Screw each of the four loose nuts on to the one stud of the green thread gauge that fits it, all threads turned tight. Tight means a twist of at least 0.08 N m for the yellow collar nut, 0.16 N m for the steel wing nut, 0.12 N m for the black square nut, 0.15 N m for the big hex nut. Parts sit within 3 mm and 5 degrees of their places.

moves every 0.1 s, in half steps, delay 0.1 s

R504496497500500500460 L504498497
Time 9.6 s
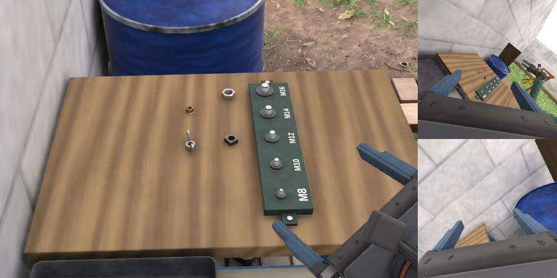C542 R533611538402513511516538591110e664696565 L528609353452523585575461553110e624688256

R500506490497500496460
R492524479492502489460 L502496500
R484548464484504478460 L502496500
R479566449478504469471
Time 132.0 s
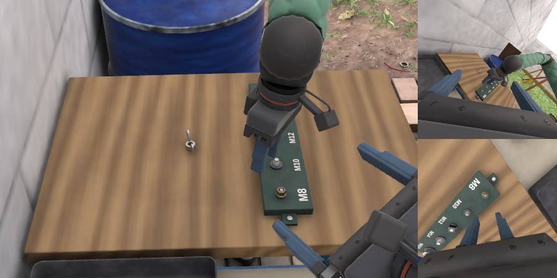C542 R518663418485599499463493407036e568572533 L528609353452523585575461553110e623688256

R470496528513426516500e506512513
R469498530515426516500e504516511
R469496530517428515500e505518515
R469496530519428515500e502540522
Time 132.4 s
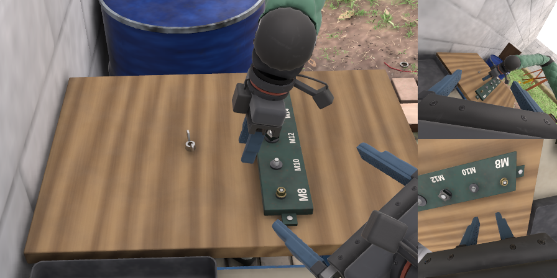C542 R511663424475597498518503402036e571574538 L528609353452523585575461553110e623688256

R469498530521428517500
R467500530521428517500
R468500528523430516500
R471502530527428516500e505504507
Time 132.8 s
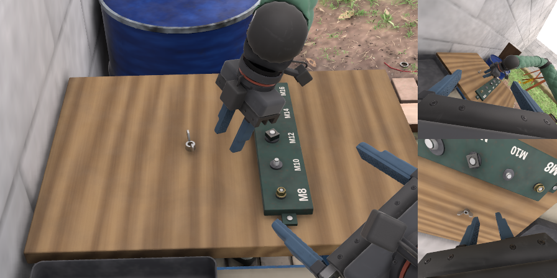C542 R503663432464593497569524432036e574580544 L528609353452523585575461553110e623688256

R471504530529428515500e504516511
R467506532532424511500e500534514
R465512535536420506500e500524510
R467512532533424504500e498508500
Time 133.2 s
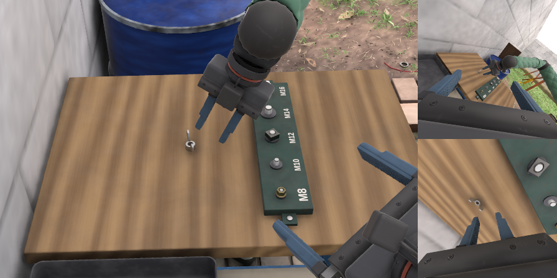C542 R496665438460592497590539480036e577584548 L528609353452523585575461553110e623688256

R474510527529434503500
R483506519523452502500e494516499
R492502512514470502500e492528501
R497500505506484501500e492524499
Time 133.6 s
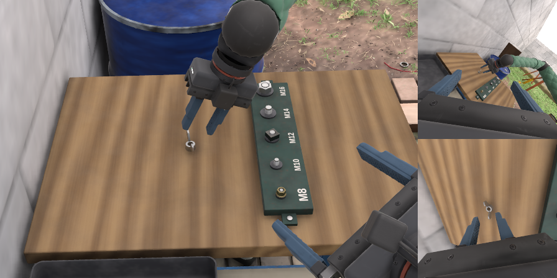C542 R492668443460592497589540520036e577587550 L528609353452523585575461553110e623688256

R498498502504492501500
hold
R502496500500500500500
hold
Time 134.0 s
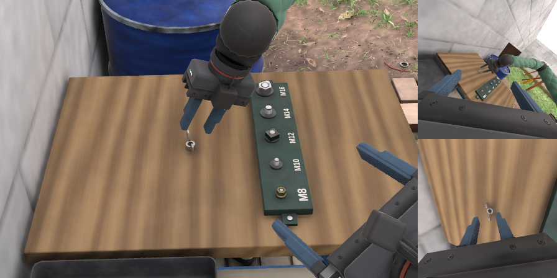C542 R491668443460591497589540524036e578588550 L528609353452523585575461553110e623688256

hold
hold
R500504498502500487500
R496514499503500473500
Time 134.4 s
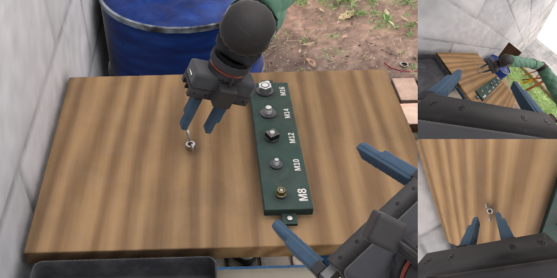C542 R491669443466594498591534524036e577588550 L528609353452523585575461553110e623688256

R493520497503502457500
R493524497503502451500
R496524499503500459500
R498522498501500471500e461506454
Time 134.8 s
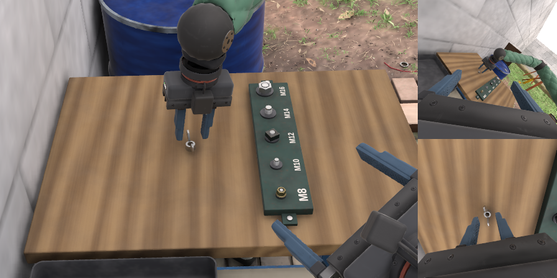C542 R489675443497600500597503524036e569589541 L528609353452523585575460553110e623688256

R502522500e474508470
R502520500501500496500
R502514500
hold
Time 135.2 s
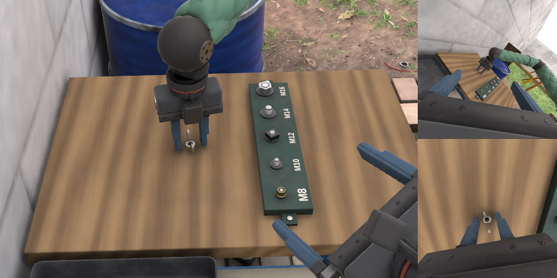C542 R489679443501600500597499524036e566589538 L528609353452523585575461553110e623688256

R502498500
hold
R504496499500500502464
hold
hold
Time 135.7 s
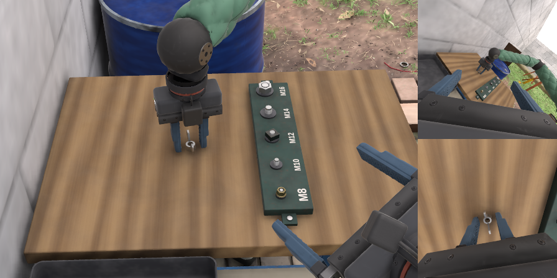C542 R489679443500600500597500524036e566590538 L528609353452523585575461553110e624688256

hold
hold
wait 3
R504474497500498500500
R509450496500490500500
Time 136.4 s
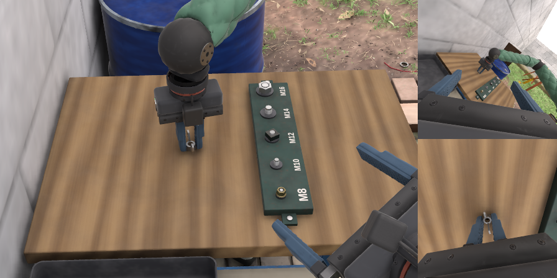C542 R489679444500600500597500524019e567589538 L528609353452523585575461553110e623688256

R528432489500466500500
R553428478500444500500e509480505
R576450468500428500500e507484503
R592472459500416500500e505494503
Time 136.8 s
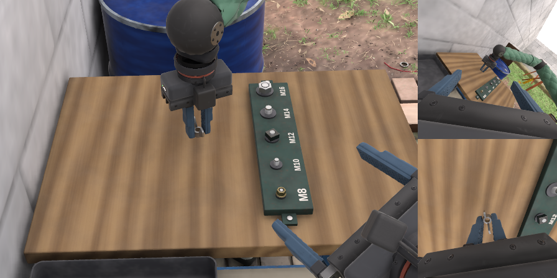C542 R496666440499600500586501551019e570585542 L528609353452523585575461553110e624688256

R598492458502418498500e498504498
R598500458502424498500e495506497
R591510462500430498500e493506493
R576518468500442498500
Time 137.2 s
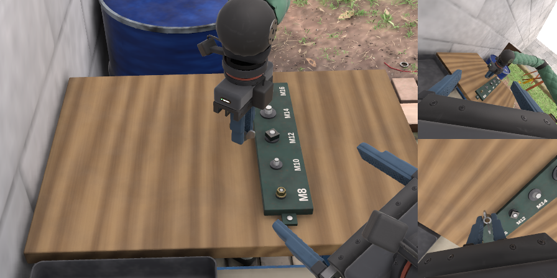C542 R517665432500600501542500591019e572585543 L528609353452523585575461553110e623688256

R551518479500460500500
R530514487500476500500
R517508493500488500500
R507502495500494500500
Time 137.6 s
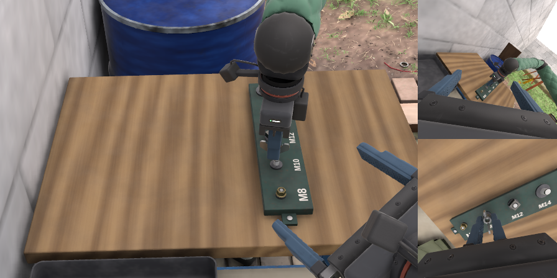C542 R526669428500600501516499599019e571587543 L528609353452523585575461553110e623688256

R504498497
hold
hold
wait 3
R504500499
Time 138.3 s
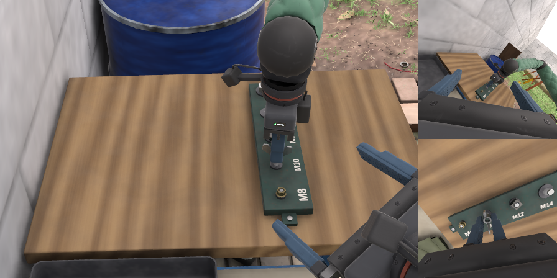C542 R527670428500600500515500599019e571587543 L528609353452523585575461553110e623688256

R504504499
R502504498
R502504498
R502506500
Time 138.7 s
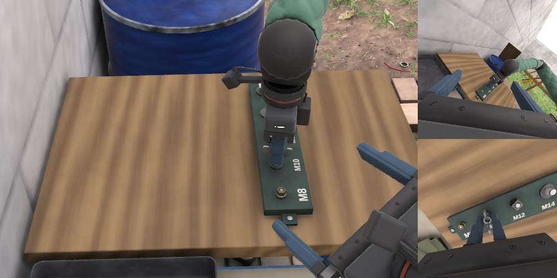C542 R527671427500600500515500599019e571588543 L528609353452523585575461553110e623688256

R502508500
R504506499
R504502499
hold
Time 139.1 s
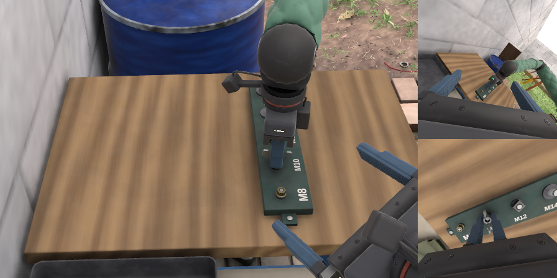C542 R527673428500600500515500599019e570588543 L528609353452523585575461553110e623688256

hold
R502498498500546500500e492496491
R502496500498592500500
R502496500500610500500e492494487
R502496500500614500500
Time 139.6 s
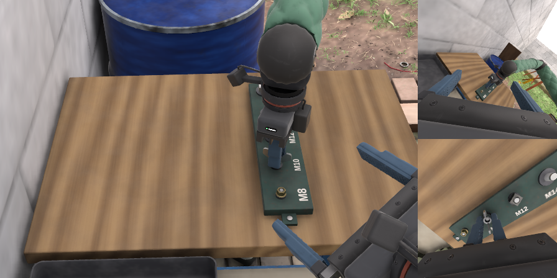C542 R527673428500600500564500577019e570587542 L528609353452523585575461553110e623688256

R502496498500610500500e492492487
R502496498500614500500
R502496498500610500500e492492487
R502496500500612500500
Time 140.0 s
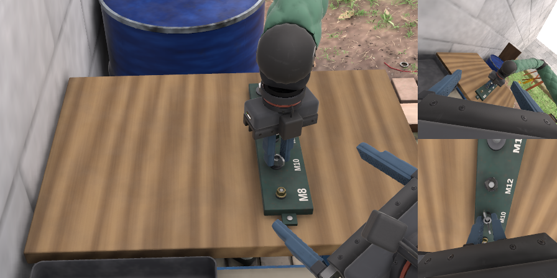C542 R527673428500600500599500515019e571585542 L528609353452523585575461553110e623688256

R502496500500612500500e491492485
R502496500500612500500
R502496498500612500500e492492487
R502496498500610500500
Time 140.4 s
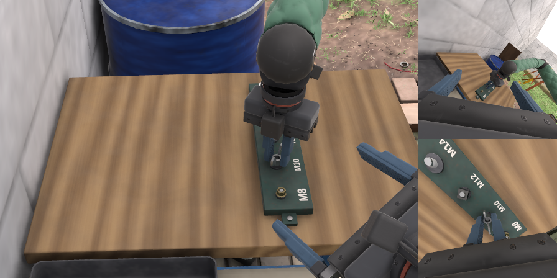C542 R527673428500600500578500437019e571584541 L528609353452523585575461553110e623688256

R502496498500610500500e491492485
R502496498500608500500
R502496500500592500500e491494485
R502496500500566500539
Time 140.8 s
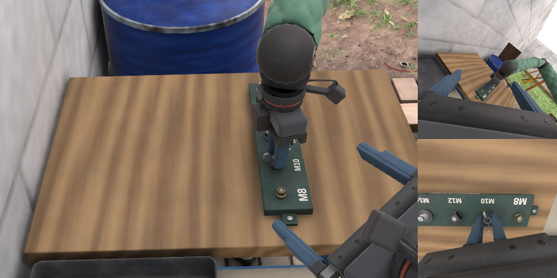C542 R527673428500600500508500400019e571582541 L528609353452523585575461553110e623688256

R502496500500536500500
hold
hold
R504498497500492502500
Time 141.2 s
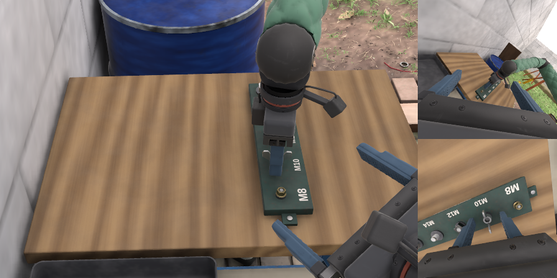C542 R527673428500600500486500401058e571581541 L528609353452523585575461553110e623688256

R504498497500454502500
R502496500500412500500e490510490
R502496500502394500500
R502496500500388500500e490508490
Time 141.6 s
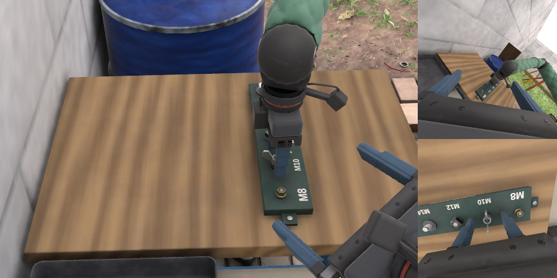C542 R527673428500600500529500404058e571583541 L528609353452523585575461553110e623688256

R504498499500390500500
R502496498500388500500e491512494
R502498498500388500500
R502498498500388500500e490510492
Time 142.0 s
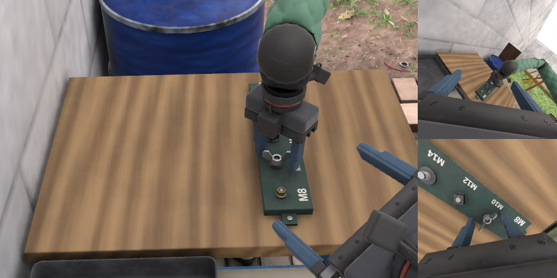C542 R527673428500600500590500457058e571585542 L528609353452523585575461553110e623688256

R504496499500390500500
R504496499500388502500e490510490
R502498500500388502500
R502498498500388500500e490508492
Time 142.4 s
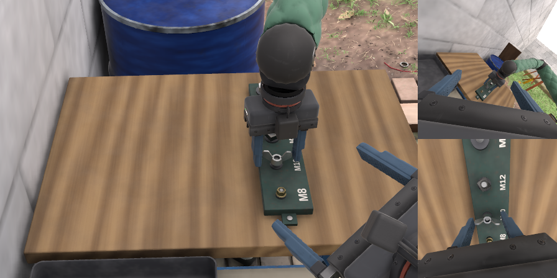C542 R527673428500600500592500538058e570587542 L528609353452523585575461553110e623688256

R502496498500390500500
R502494498500390500500e493504493
R502496500500410500500
R502496500500432502500
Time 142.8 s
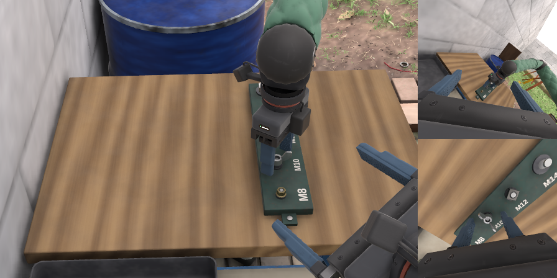C542 R527673428500600500537500593058e570588542 L528609353452523585575461553110e623688256

R502498500500464502500
R504498499500488500500
hold
R502496500500500500460
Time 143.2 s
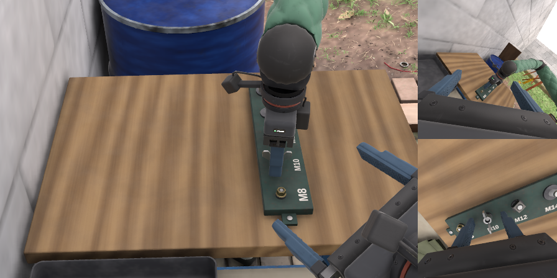C542 R527673428500600500514500599058e570589543 L528609353452523585575461553110e623688256

R502498500500500500460
R502498500500500500460
R504496497500500500460
R504496497500500500465
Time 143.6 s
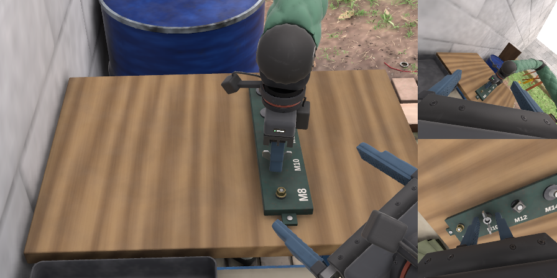C542 R527673428500600500514500599019e570589543 L528609353452523585575461553110e623688256

hold
hold
hold
R504496499500548500500e492494487
R504496499500594500500
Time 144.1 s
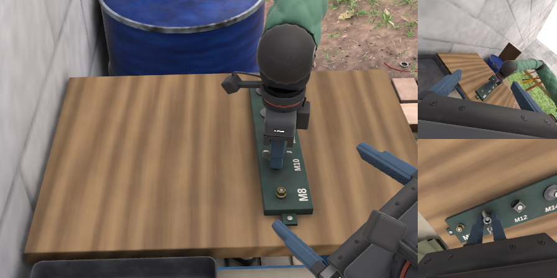C542 R527673428500600500526500597019e571588543 L528609353452523585575461553110e623688256

R504496497500612500500e492494489
R502496498500610500500
R502496498500614500500e492490487
R502496498500612500500
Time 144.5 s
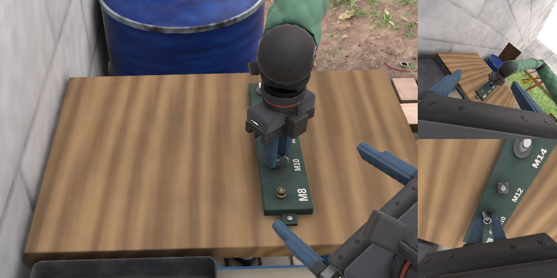C542 R527673428500600500589500546019e571586542 L528609353452523585575461553110e623688256

R502496498500612500500e492494487
R502496498500612500500
R502496498500612500500e492494489
R502496498500614500500
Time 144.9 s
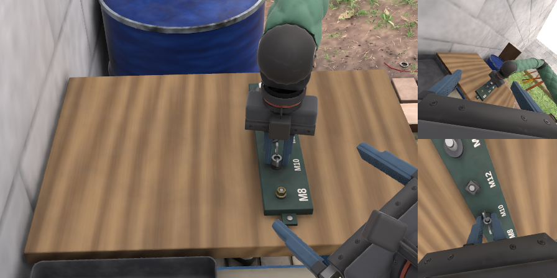C542 R527673428500600500594500465019e571585542 L528609353452523585575461553110e623688256

R502496498500612500500e492492487
R502496498500610500500
R502496498500612500500e492492487
R502496498500610500500
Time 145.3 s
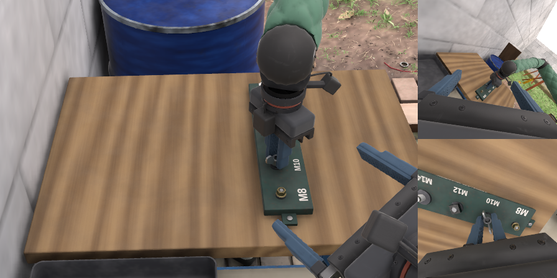C542 R527673428500600500537500407019e570583541 L528609353452523585575461553110e623688256

R502496498500602502500e492492487
R502496498500584502539
R502496498500550500500
hold
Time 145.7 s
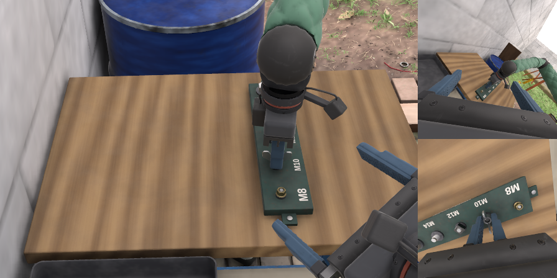C542 R527673427501600500477500403033e570581540 L528609353452523585575461553110e624688256

hold
hold
hold
R502496500500492502500
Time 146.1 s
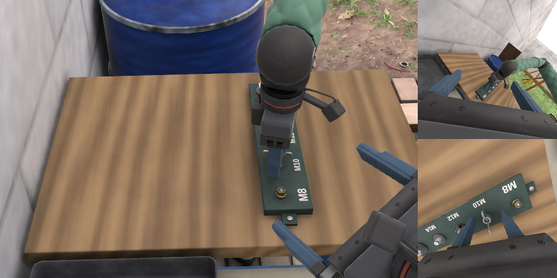C542 R527673427501600500477500403058e570581540 L528609353452523585575461553110e624688256

R502496500500454500500e493502493
R502498500500412500500
R502498500500392500500e493510497
R504498499500390500500
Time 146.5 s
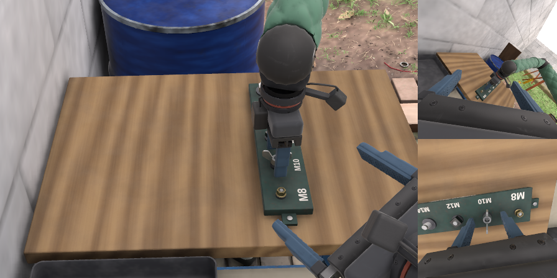C542 R527673428500600500530500405058e571583541 L528609353452523585575461553110e623688256

R504496497500388500500e490510492
R502496498500390500500
R502496500500388500500e490512492
R502498500500386500500
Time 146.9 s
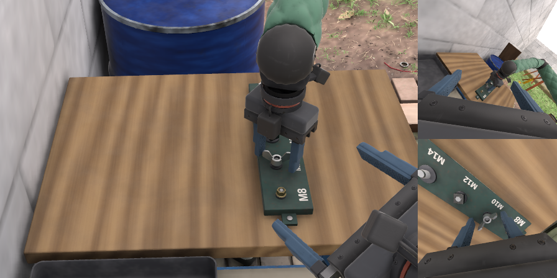C542 R527673428500600500595500468058e571585542 L528609353452523585575461553110e623688256

R502496500500386500500e490510490
R502496500500390500500
R504496497500390502500e490510490
R504498497500388502500e490508490
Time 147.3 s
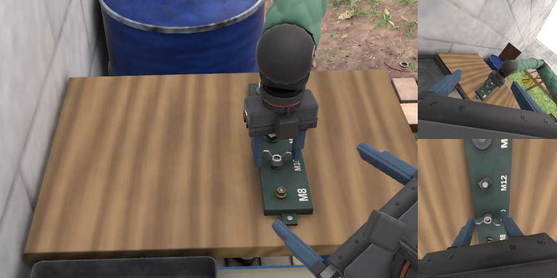C542 R527673428500600500592500538058e570587542 L528609353452523585575461553110e623688256

R502496498500386500500
R502498500500390500500e493508495
R502498500500400500500
R502496500500416500500
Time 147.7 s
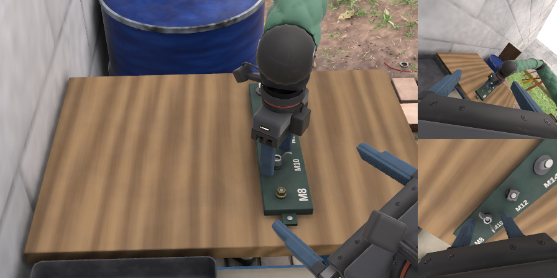C542 R527673428500600500530500595058e570588542 L528609353452523585575461553110e623688256

R502496500500450500500
hold
hold
R504496497500500500460
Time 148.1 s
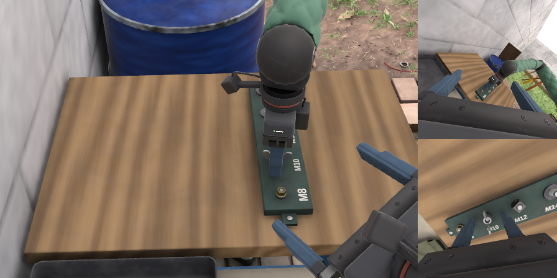C542 R527673428500600500515500599058e570589543 L528609353452523585575461553110e623688256

R504496497500500500460
R502496498500500500460
R502496500500500500460
R502498500500500502469e492496489
hold
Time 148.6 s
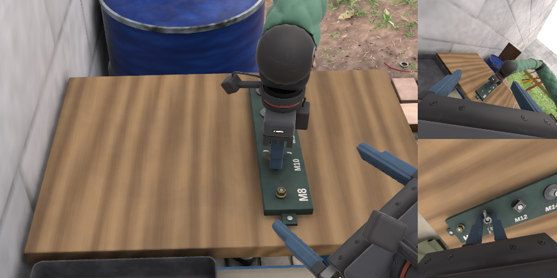C542 R527673428500600500515500599020e570588543 L528609353452523585575461553110e623688256

hold
hold
hold
hold
R504498499500546500500
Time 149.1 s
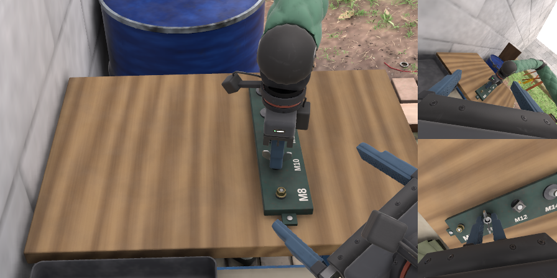C542 R527673428500600500518500598019e570588543 L528609353452523585575461553110e624688256

R504498499500594500500e492498489
R504498497500612500500
R504498497500612500500e492494487
R504498497500612500500
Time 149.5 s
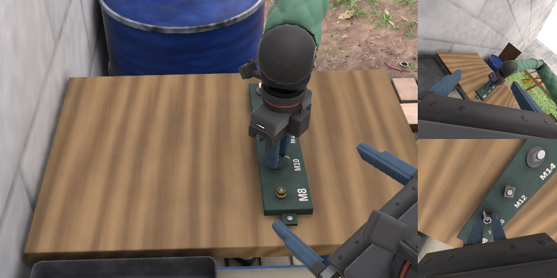C542 R527673428500600500585500553019e570587542 L528609353452523585575461553110e623688256

R502498498500612500500e492492489
R502498498500610500500
R502498498500610500500e492494489
R502498498500614500500
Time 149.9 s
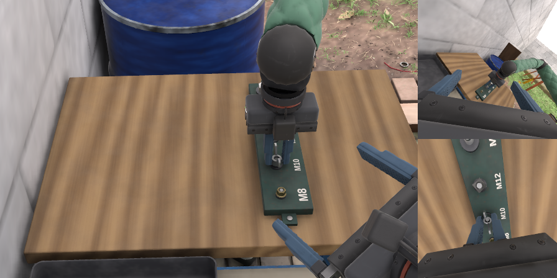C542 R527673428500600500599500485019e570585542 L528609353452523585575461553110e623688256

R502498498500614500500e492494489
R502498498500610500500
R502498498500610502500e492492487
R502498498500612502500
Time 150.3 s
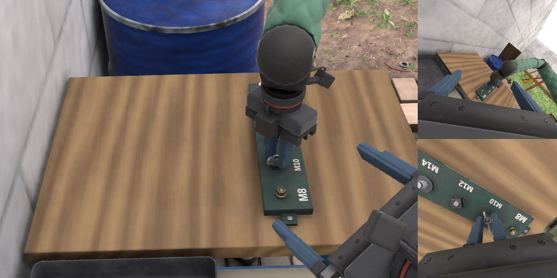C542 R527673428500600500546500411019e570583541 L528609353452523585575461553110e623688256

R502498498498610500500e494492489
R502498498498594500500
R502498498500574502539
R502496498500540502500
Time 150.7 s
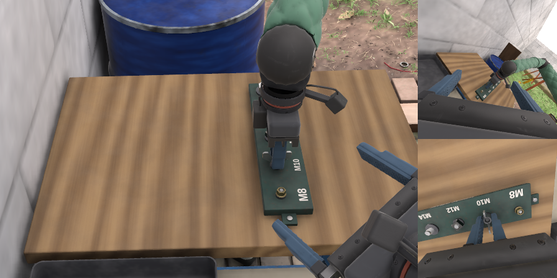C542 R527673428500600500485500401019e570582540 L528609353452523585575461553110e623688256

hold
R502496500500502500500
hold
hold
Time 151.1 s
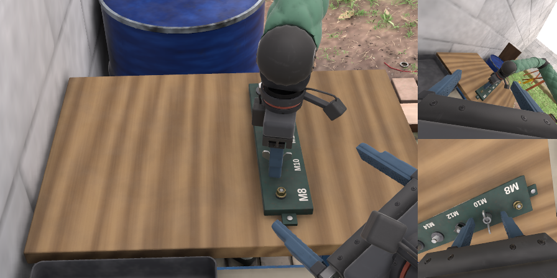C542 R527673428500600500483500401058e571582541 L528609353452523585575461553110e623688256

R502498500500492500500
R502498498500454500500e490504490
R502496498500412500500
R502496500500392500500e493508495
